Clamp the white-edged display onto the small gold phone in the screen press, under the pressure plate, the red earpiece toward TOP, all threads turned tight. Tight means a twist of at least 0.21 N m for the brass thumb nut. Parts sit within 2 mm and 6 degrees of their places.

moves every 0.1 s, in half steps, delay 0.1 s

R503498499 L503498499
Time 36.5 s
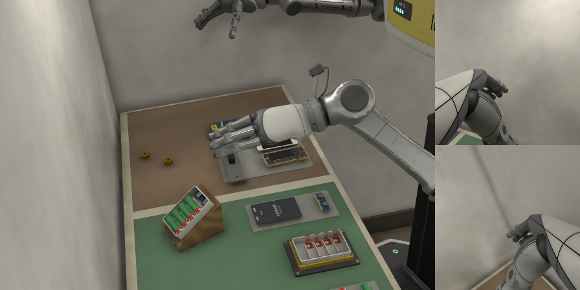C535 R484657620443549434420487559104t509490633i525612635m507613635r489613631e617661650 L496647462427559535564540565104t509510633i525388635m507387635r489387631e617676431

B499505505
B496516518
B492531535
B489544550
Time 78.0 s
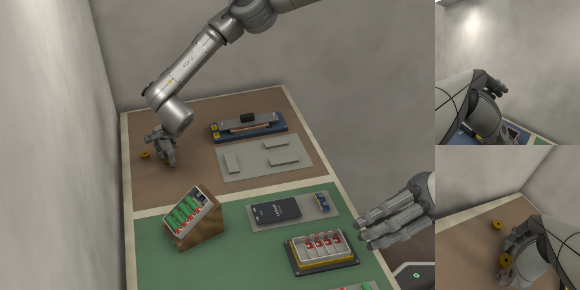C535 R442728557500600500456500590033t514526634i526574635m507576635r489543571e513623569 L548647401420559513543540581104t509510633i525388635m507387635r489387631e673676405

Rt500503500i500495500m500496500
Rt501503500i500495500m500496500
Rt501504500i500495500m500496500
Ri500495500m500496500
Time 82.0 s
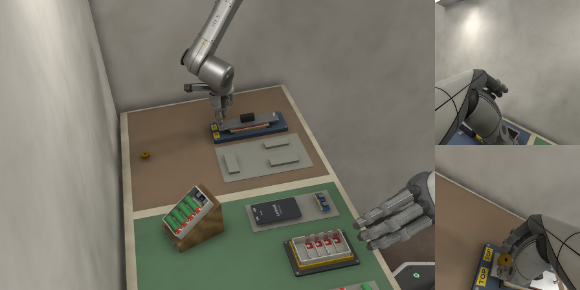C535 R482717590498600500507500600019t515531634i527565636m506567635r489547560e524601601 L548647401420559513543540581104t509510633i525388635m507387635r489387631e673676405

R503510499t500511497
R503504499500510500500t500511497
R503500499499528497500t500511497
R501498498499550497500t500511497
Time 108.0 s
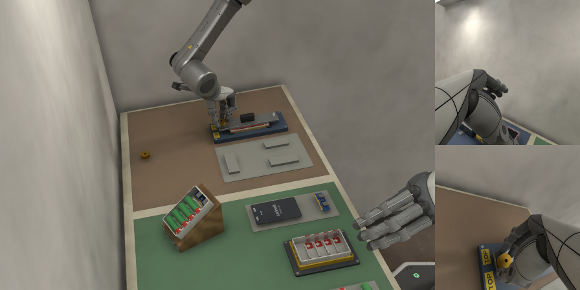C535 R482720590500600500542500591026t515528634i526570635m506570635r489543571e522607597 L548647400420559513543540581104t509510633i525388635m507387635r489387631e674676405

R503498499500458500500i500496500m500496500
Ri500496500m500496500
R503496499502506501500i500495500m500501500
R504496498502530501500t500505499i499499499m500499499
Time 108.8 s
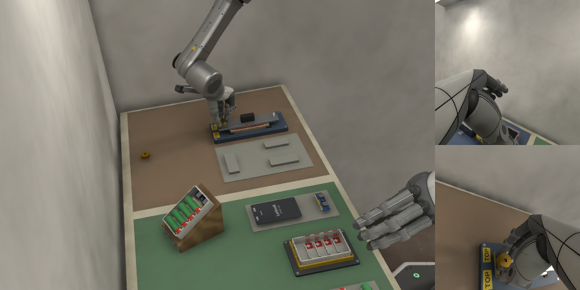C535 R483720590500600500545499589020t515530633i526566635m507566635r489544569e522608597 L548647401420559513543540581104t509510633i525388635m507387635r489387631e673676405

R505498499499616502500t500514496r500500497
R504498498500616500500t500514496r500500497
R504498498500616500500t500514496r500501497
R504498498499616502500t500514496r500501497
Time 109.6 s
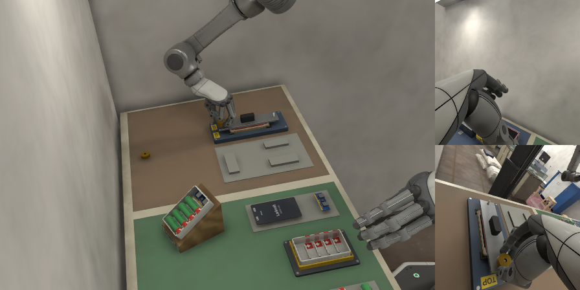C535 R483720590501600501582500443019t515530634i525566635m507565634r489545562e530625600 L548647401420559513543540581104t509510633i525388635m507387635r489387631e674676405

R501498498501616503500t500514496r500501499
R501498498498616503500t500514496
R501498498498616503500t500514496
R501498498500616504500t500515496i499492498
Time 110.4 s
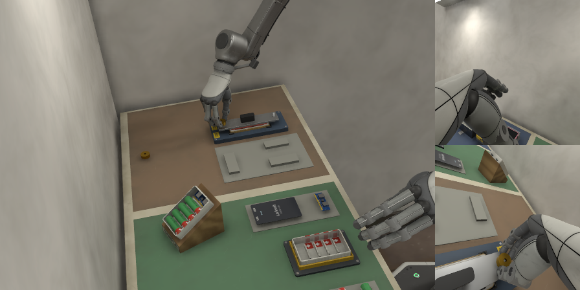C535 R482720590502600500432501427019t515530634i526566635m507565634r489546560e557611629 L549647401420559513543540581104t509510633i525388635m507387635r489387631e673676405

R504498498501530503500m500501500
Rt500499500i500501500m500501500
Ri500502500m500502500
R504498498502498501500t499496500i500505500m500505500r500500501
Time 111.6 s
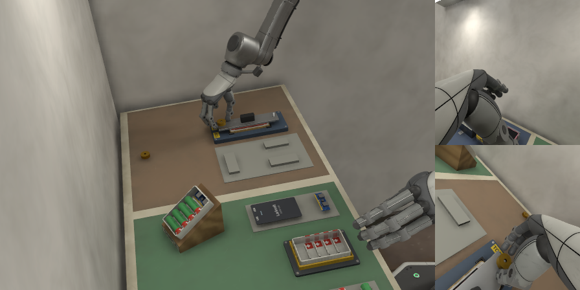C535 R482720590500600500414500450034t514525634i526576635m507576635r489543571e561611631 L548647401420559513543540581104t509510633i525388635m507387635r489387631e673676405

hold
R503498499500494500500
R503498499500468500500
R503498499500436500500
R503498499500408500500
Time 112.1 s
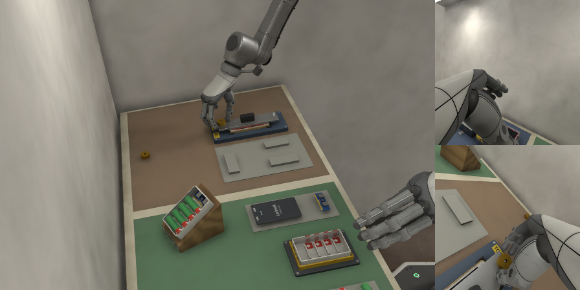C535 R482720590500600500419501442034t514525634i526576635m507576635r489543571e560611630 L548647401420559513543540581104t509510633i525388635m507387635r489387631e673676405

R503496499500392500500e447528461
R503496499498384499500
R506496501499382497500
R504494500501382498500
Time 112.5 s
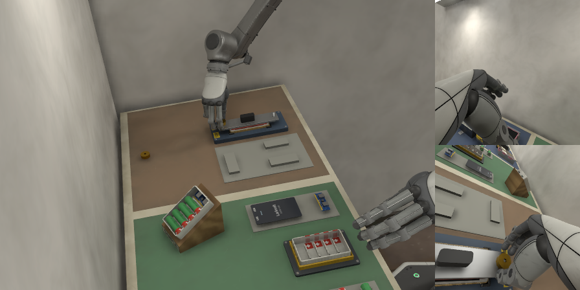C535 R482720589499600500481500402034t514525634i526576635m507576635r489543571e550616623 L548647401420559513543540581104t509510633i525388635m507387635r489387631e673676405

R504494500501382498500
R505496499502382497500
R504496500504382498500
R503494499504382498500
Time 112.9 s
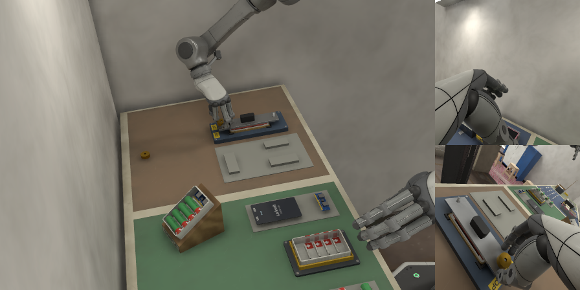C535 R483720590499600499562500422034t514525634i526576635m507576635r489543571e535624607 L548647401420559513543540581104t509510633i525388635m507387635r489387631e673676405

R503494499502382497500
R504496500501382498500
R503496502503382499500t500502500i500498500m500499500
R502496504503382499500t501505500i500495500m500495500
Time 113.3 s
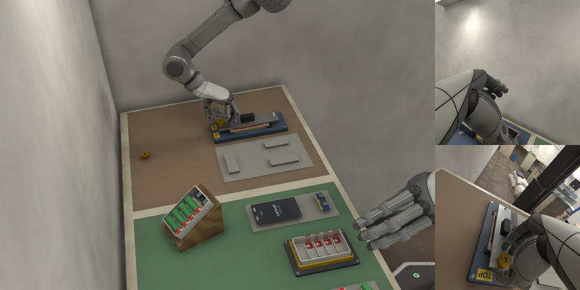C535 R483720590500600499600500497034t514525634i526576635m507576635r489543571e525621596 L548647400420559513543540581104t509510633i525388635m507387635r489387631e674676405

R501496503503382499500
R502496501503382499500t501504500i500495500m500495500
R503496499500384500500t500499500i500495500m500495500
R503496499500400500500i500495500m500495500
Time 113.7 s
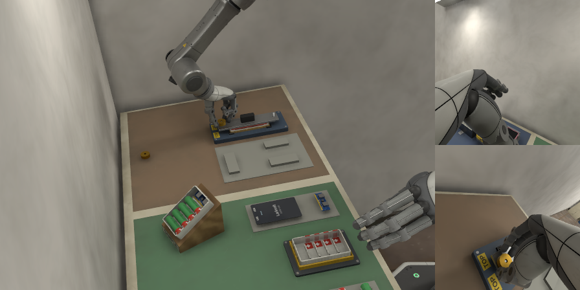C535 R482720591500600500567500574026t515529634i526571635m507571635r489543571e522611596 L548647401420559513543540581104t509510633i525388635m507387635r489387631e674676405

R503496499500420500500i500495500m500495500
R503496499500446500500i500495500m500495500
R501498498500470500500i500497500m500498500
R501498498502494501500t501508499i499497499m500498499r500500499
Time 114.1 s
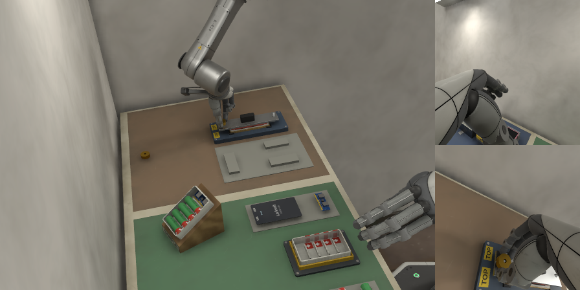C535 R483720591500600500513500599022t515527634i526566636m507565635r489543571e523604599 L548647401420559513543540581104t509510633i525388635m507387635r489387631e673676405

R502498497502516501500t501515497i498494498m500496498r500500497
R502498497500542500500t502519495i498492497m500493497
R503498499500566500500t501517495m499492496r500500497
R503498499500590500500t501516495i499491496r500500497
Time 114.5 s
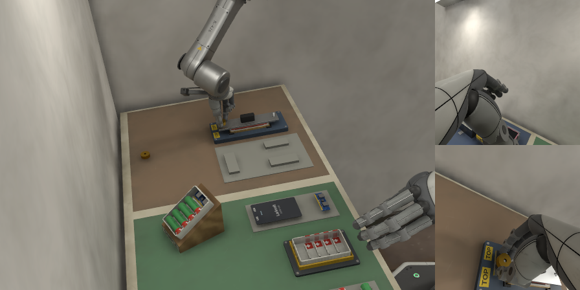C535 R482720590500600500523500597019t515530634i526566636m507565635r489543569e523606598 L548647401420559513543540581104t509510633i525388635m507387635r489387631e673676405

R503496499499610502500t501515496r500500497
R503496499499618502500t501515496m500493497r500500497
R504496498500618500500t500515496i498491497r500501497
R504496498500618500500t500515496r500501497
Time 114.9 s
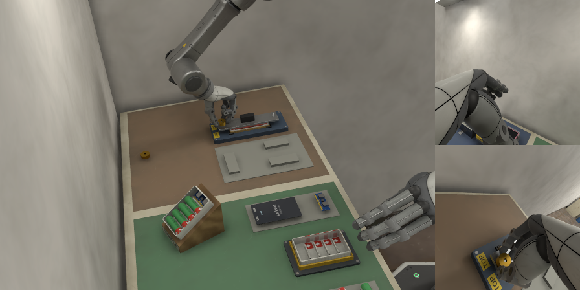C535 R483720590500600500583500556019t515530634i526566635m506565635r489543565e522615595 L548647401420559513543540581104t509510633i525388635m507387635r489387631e673676405

R504496498499618502500t500515496r500501497
R503496499499618502500t500515496
R501496498499620502500t500515496r500501498
R501496498499620502500t500515496
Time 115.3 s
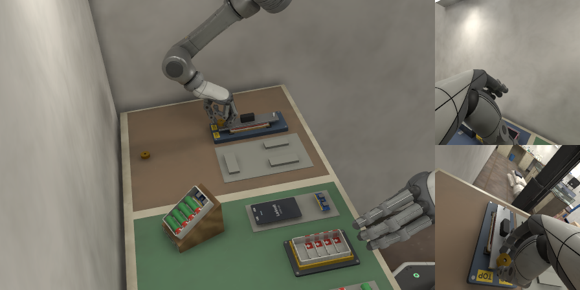C535 R483720590500600501596500473019t515530634i526566635m506565635r489545562e526623597 L548647401420559513543540581104t509510633i525388635m507387635r489387631e674676405

R501498498499618502500t500515496r500502499
R500496500499618502500t500515496
R500496500499620502500t500515496
R502496501498620503500t500515496
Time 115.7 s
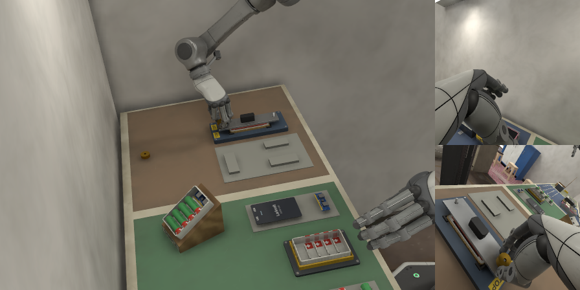C535 R482720589501600501542501409019t515530634i526566635m506564635r489546560e538623611 L548647401420559513543540581104t509510633i525388635m507387635r489387631e674676405

R503496499498620503500t500515496
R504496500499620502500t500516496
R507496500499618502500t500512497i498494498m500496498
R507496500499604502500t500505499i499498499m500501500
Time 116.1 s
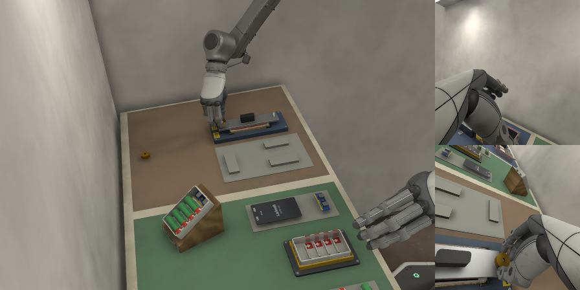C535 R481720590501600501458501409018t515529634i526565635m506562634r489547560e553614626 L548647401420559513543540581104t509510633i525388635m507387635r489387631e674676405

R504496500501584503500t500501500i500501500m500501500
R503498499501550503500t500499500
R503498499i500501500m500501500
Rt500500499i500502500
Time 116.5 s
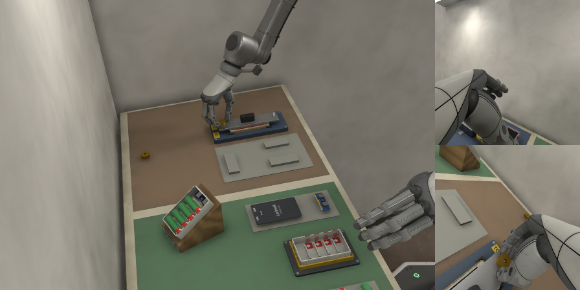C535 R482720590501600500414501448022t515528635i526566635m506566635r489547560e560611631 L548647400420559513543540581104t509510633i525388635m507387635r489387631e673676405

Rt500499499i500504500m500503500
Rt499495499i500508500m500508500r500499503
Rt499495500m500509501r500499506
Rt500498500i500505500r500499506
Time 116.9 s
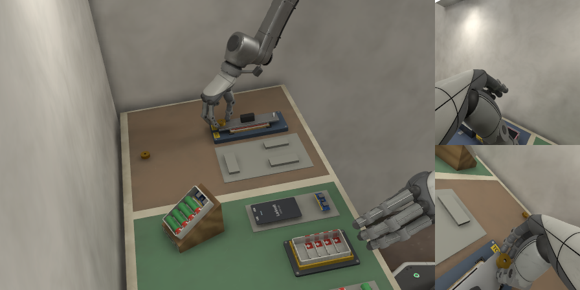C535 R482720590501600500414501450028t514526634i526570635m506569635r489546561e561611631 L548647401420559513543540581104t509510633i525388635m507387635r489387631e673676405

R503498499500496500500t500501500r500499506
R503498499500468500500t500503501r500498505
R503498499500436500500m500498500r500498504
R503498499500410500500t501505501i499496501m500494500
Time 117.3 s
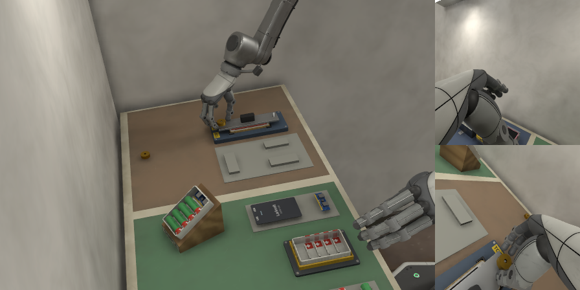C535 R482720590500600500419501442035t514524634i526575635m506576636r489545569e560611630 L548647401420559513543540581104t509510633i525388635m507387635r489387631e673676405

R503496499498394499500t501506500
R503496499498386499500t501507499i500496500m500494499
R504494500500388500500t500502500i500494500m500494500
R504494500501402498500i500494500m500495500
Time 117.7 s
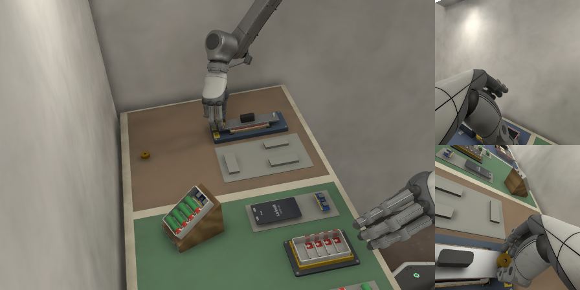C535 R482720590499600500479500402026t515528635i525571636m506570635r489543571e550616623 L548647401420559513543540581104t509510633i525388635m507387635r489387631e673676405

R503494499502420497500i500494500m500495500
R503496499502446497500t501507498i500497499m500498499
R504496500501470498500t502519495i499492497m500494497r500500498
Rt503529490i498487495m500490495r500500497
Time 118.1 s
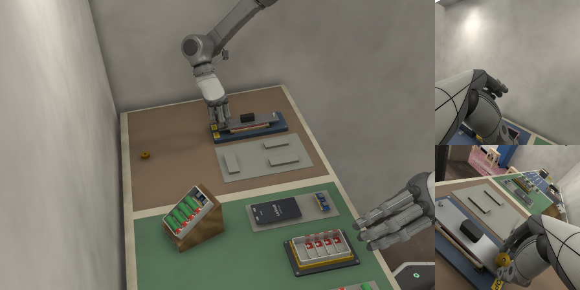C535 R482720589500600500537500407021t515528635i526567636m506564636r489543571e539622612 L548647400420559513543540581104t509510633i525388635m507387635r489387631e673676405

R506496501500506500500t503532489i497485495m500488494r500500497
R507496500500528500500t503531489i497484495m500487494r500500497
R507494500500548500500t503531489i497484494r500500497
R505496499500562500500t503531488r500500497
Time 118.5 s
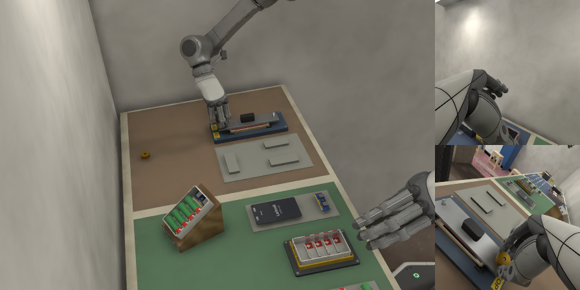C535 R482720590500600500533500406018t515531634i526567636m507564635r489543568e540621613 L548647401420559513543540581104t509510633i525388635m507387635r489387631e674676405

R503496499500570500500t503531488r500501497
R503496499499572502500t503531488i496487495m499486493r500501497
R501496498499574502500t503531488r500501497
R501496498499574502500t503531488
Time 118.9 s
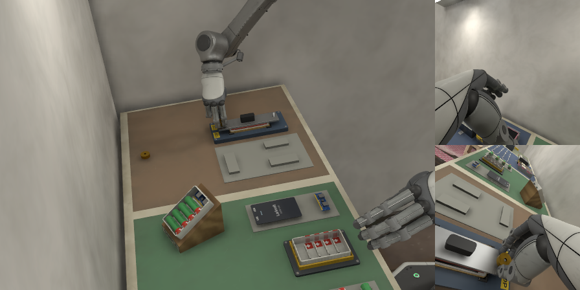C535 R482720590500600501487501401018t515531634i527565635m508565635r489544564e548616622 L549647401420559513543540581104t509510633i525388635m507387635r489387631e674676405

R503496499499574502500t504531488r500501498
R504496498499572502500t504531488
R505496499500570500500t504531488r500501499
R508496495500564500500t504531488i497485495m499490496r500501499
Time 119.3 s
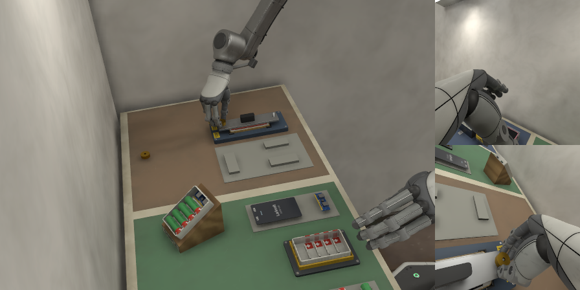C535 R481720590500600500439501420017t515531635i526566635m507562634r489545561e556612628 L548647401420559513543540581104t509510633i525388635m507387635r489387631e673676405

R508496495499558502500t504531488m499491496
R505496496499536502500t504532488
Rt504531488m499488494
R502498497500504500500t504531488
